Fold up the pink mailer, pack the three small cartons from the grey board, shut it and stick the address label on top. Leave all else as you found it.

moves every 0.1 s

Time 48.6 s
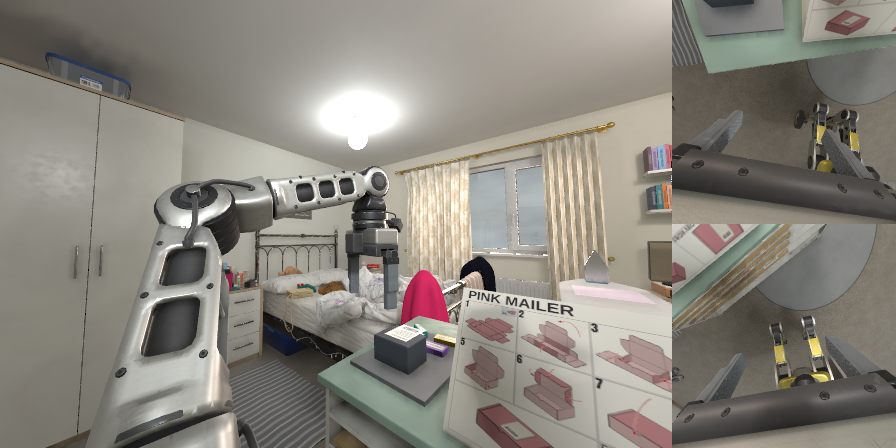C496 R567527266500600500543500410110e563486195 L517528360500600500543500410110e457494325 E565496

hold
E492503
E470512
E439525
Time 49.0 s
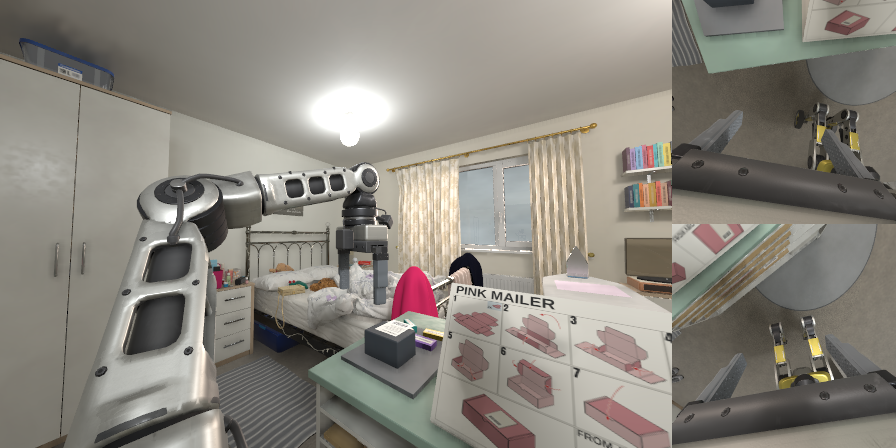C498 R564526270500600500549500413110e565485199 L508528360500600500548500413110e450493322 E561498

E405539
E377551
E357558
E349561
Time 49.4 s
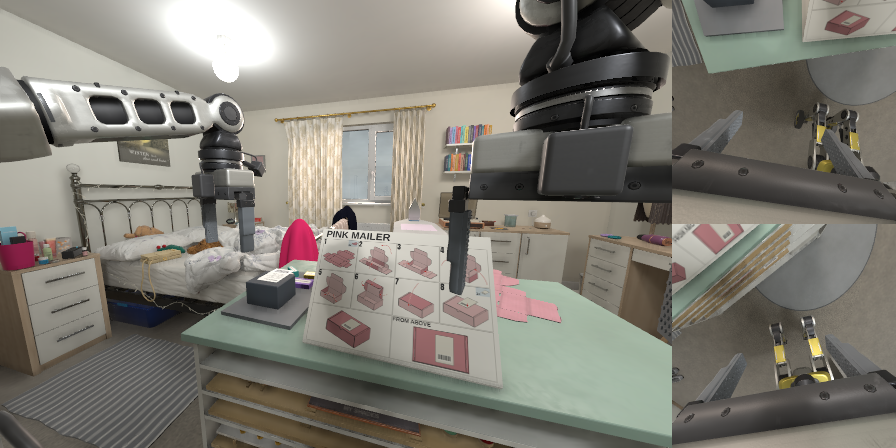C510 R536522295500600500586500448110e572481234 L442523346500600500586500448110e411488283 E531510

E353560
E369554
E395543
E429529
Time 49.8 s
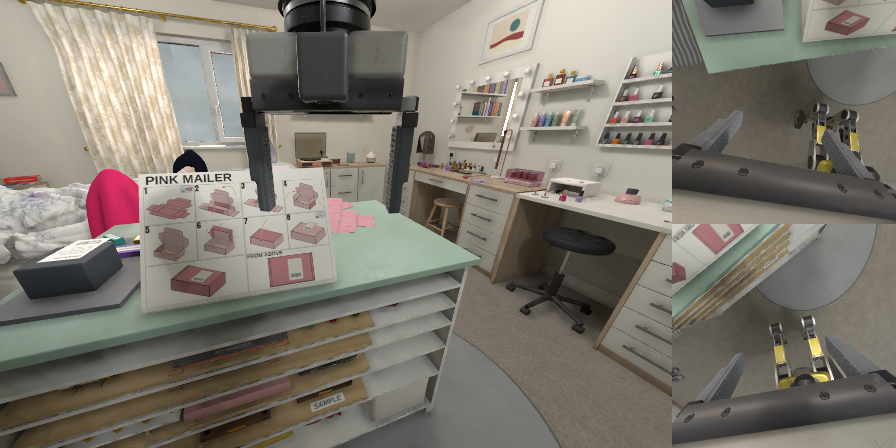C523 R496517304500600500600500500110e558476271 L390518298500600500600500500110e396484229 E500523

hold
hold
hold
hold
hold
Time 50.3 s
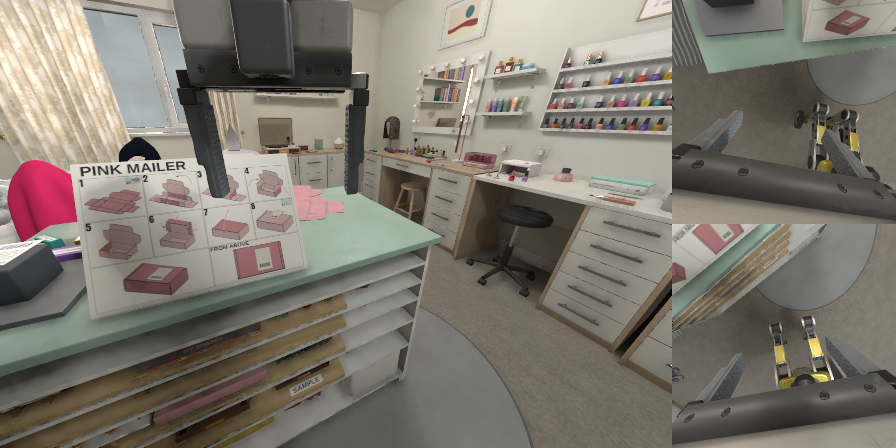C525 R489516303500600500600500509110e554475276 L384518288500600500600500509110e396483220 E495525

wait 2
B500500498
B500500492
B500500483
B500500474
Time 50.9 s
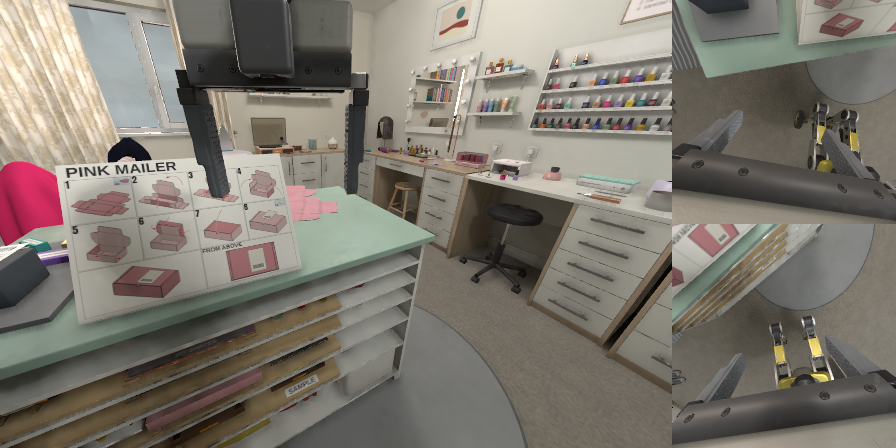C525 R489516303500600500600500509110e554475276 L384518288500600500600500509110e396483219 E495525

L501500501 B500500466
R501500500 B500500458
B500500450
B500500442
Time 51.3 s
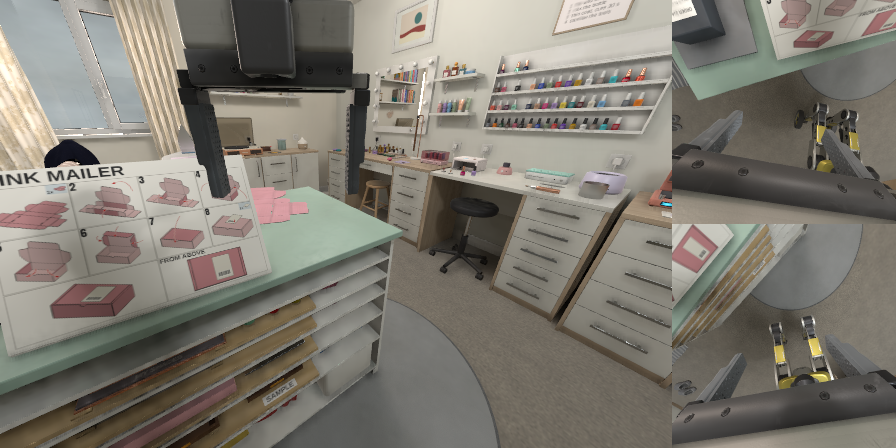C525 R489516303500600500600500509110e553475277 L384518288500600500600500509110e396483217 E495525

B500500436
L500500501 B500500431
B500500427
B500500423
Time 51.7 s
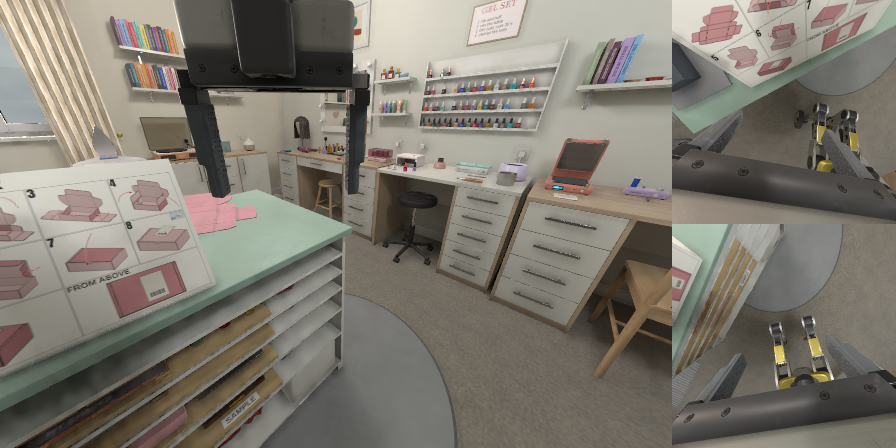C525 R489516303500600500600500509110e553475277 L384518288500600500600500509110e396483217 E495525

B500500420
B500500418
B500500417
B500500417
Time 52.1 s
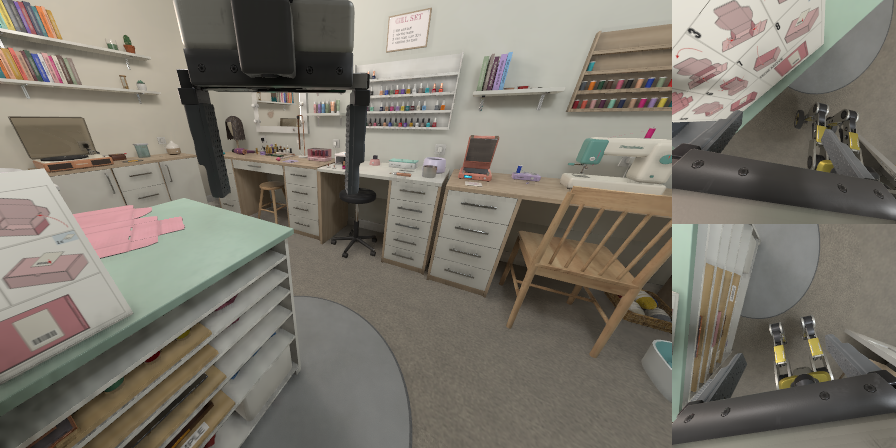C525 R489516303500600500600500509110e553475277 L384518288500600500600500509110e396483217 E495525

R501500500 B500500419
B500500421
R500500500 B500500424
B500500427
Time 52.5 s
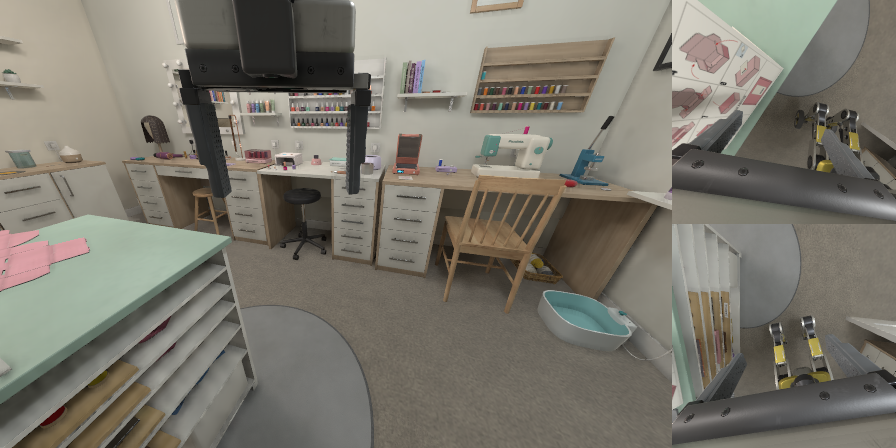C525 R489516303500600500600500509110e553475277 L384518288500600500600500509110e396483217 E495525

B500500432
B500500438
B500500445
L500500499 B500500452
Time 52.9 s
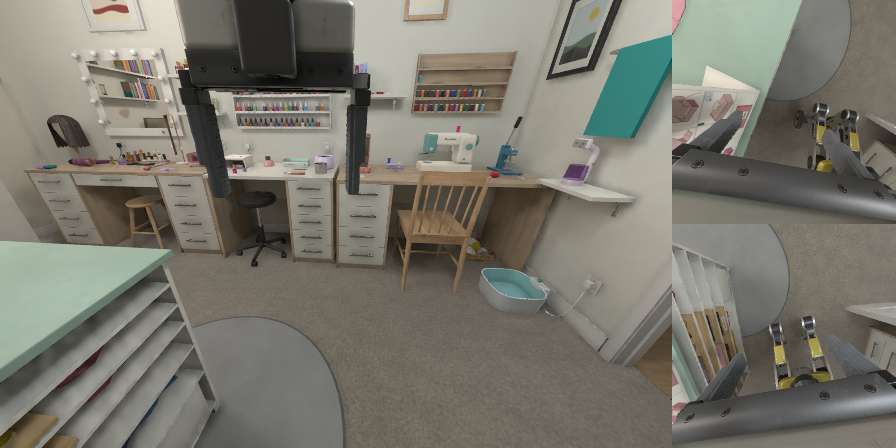C525 R489516303500600500600500509110e554475277 L384518288500600500600500509110e396483218 E495525

B500500460
R499500500 B500500468
B500500477
B500500485
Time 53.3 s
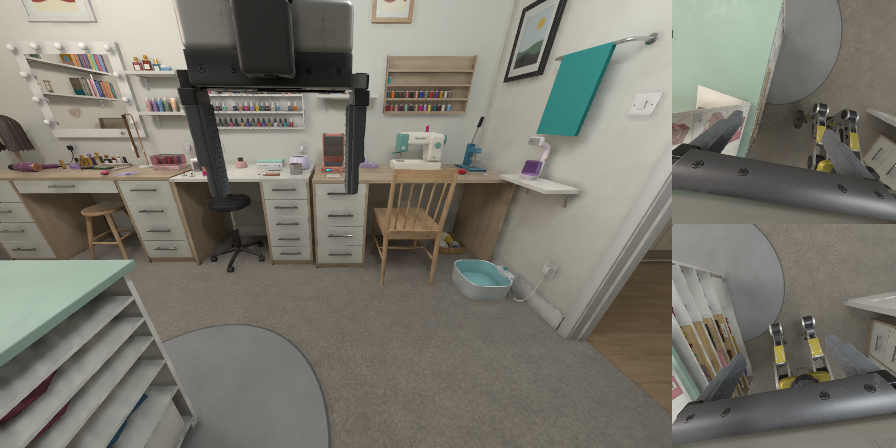C525 R489516303500600500600500509110e554475276 L384518288500600500600500509110e396483219 E495525

L499500499
B503500499
B509500501
B517500500
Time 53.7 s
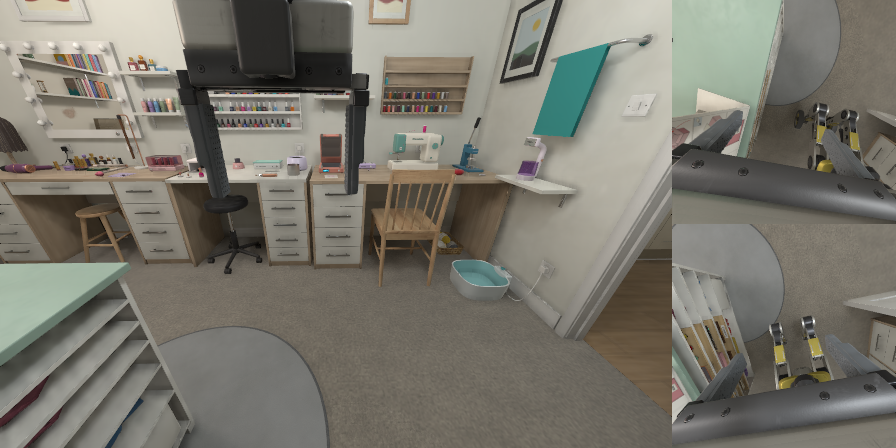C525 R489516303500600500600500509110e555475275 L384518288500600500600500509110e396483219 E495525

B524500500
B531500500
B537500500
B542500500
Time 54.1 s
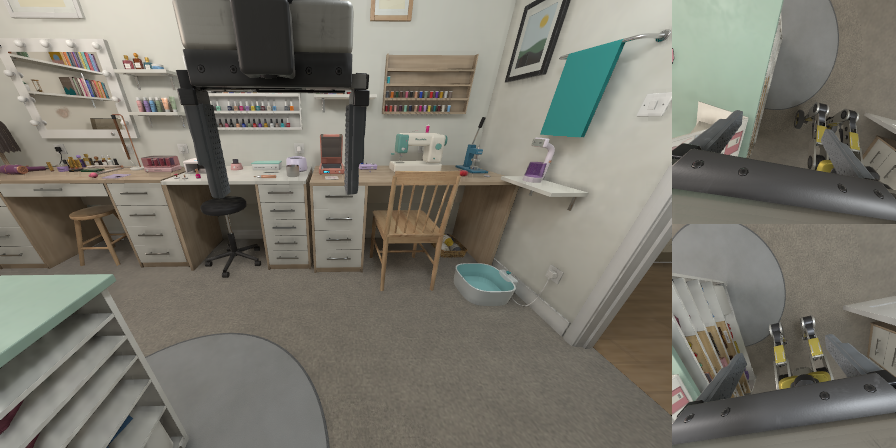C525 R489516303500600500600500509110e555475273 L384518288500600500600500509110e396483217 E495525

B547500501
B553500501
B558500500
B562500500
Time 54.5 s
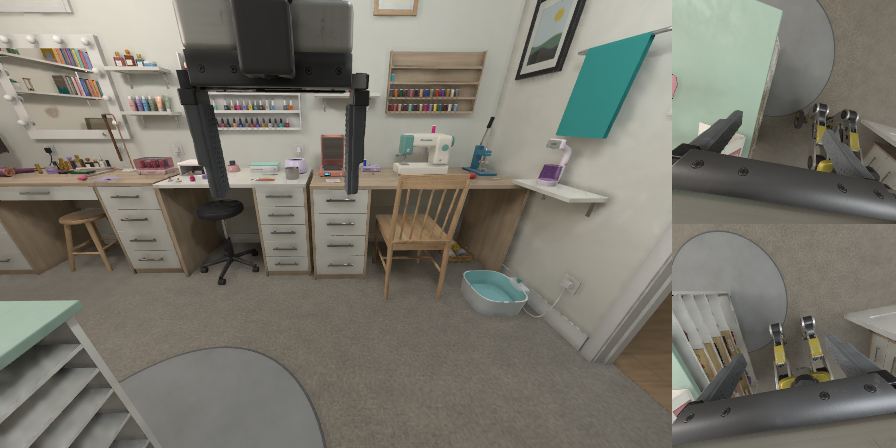C525 R489516303500600500600500509110e555475272 L384518288500600500600500509110e396483216 E495525

B565500501
B568500501
B570500501
B572500500
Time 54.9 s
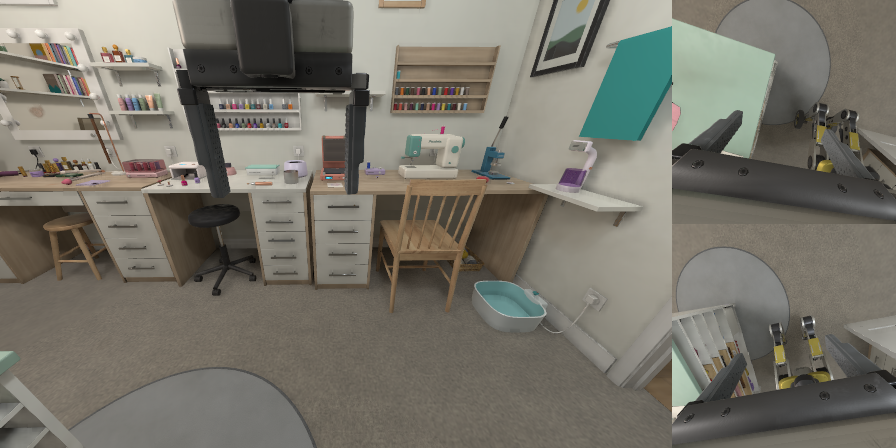C525 R489516303500600500600500509110e555475272 L384518288500600500600500509110e396483216 E495525

B573500500
B574500501
B573500501
B572500501
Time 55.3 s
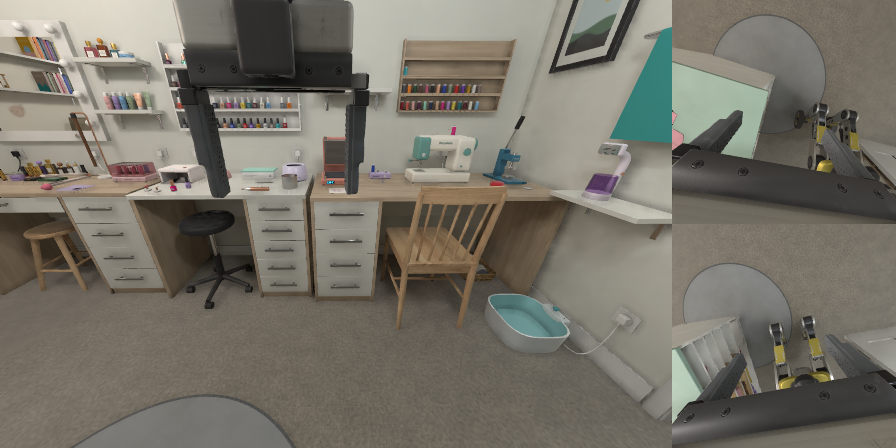C525 R489516303500600500600500509110e555475272 L384518288500600500600500509110e396483216 E495525

B571500500
B569500500
B565500501
B562500501
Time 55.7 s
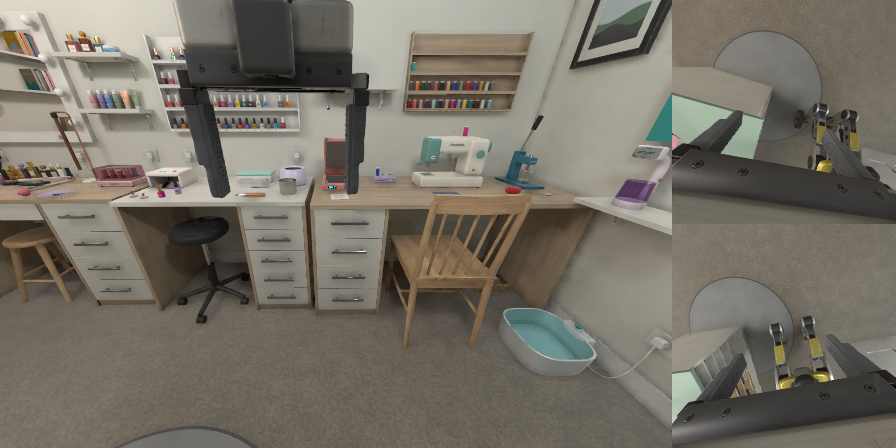C525 R489516303500600500600500509110e555475272 L384518288500600500600500509110e396483216 E495525

B558500501
B553500500
B548500500
B543500500
